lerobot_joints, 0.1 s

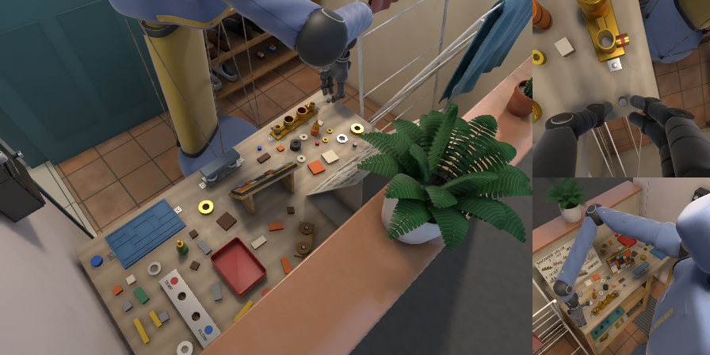R joints 83 25 -112 110 -68 -13 42, 600 -33 46, -3 3 -100, -67 74 4, 26, tips 0 -25 177, 15 24 178, -15 24 178. Torso joints 812. Base. Camera 721 -1112 1009, -19 51 -84, 93 36 1
{"j1.pos": 83.1, "j2.pos": 24.6, "j3.pos": -111.6, "j4.pos": 110.5, "j5.pos": -67.7, "j6.pos": -12.5, "j7.pos": 42.1, "grip.pos": 17, "thumb_x.pos": 0.0, "thumb_y.pos": -24.9, "thumb_z.pos": 176.9, "index_x.pos": 15.2, "index_y.pos": 23.5, "index_z.pos": 178.2, "middle_x.pos": -15.2, "middle_y.pos": 23.7, "middle_z.pos": 178.3, "t1.pos": 812.5, "forward.pos": 0.0, "left.pos": 0.0, "turn_left.pos": 0.0}

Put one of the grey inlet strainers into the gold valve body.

{"j1.pos": 82.8, "j2.pos": 24.5, "j3.pos": -111.7, "j4.pos": 110.3, "j5.pos": -67.6, "j6.pos": -12.7, "j7.pos": 41.9, "grip.pos": 17, "thumb_x.pos": 0.0, "thumb_y.pos": -25.0, "thumb_z.pos": 176.8, "index_x.pos": 15.2, "index_y.pos": 23.7, "index_z.pos": 178.1, "middle_x.pos": -15.2, "middle_y.pos": 23.8, "middle_z.pos": 178.2, "t1.pos": 812.5, "forward.pos": 0.0, "left.pos": 0.0, "turn_left.pos": 0.0}
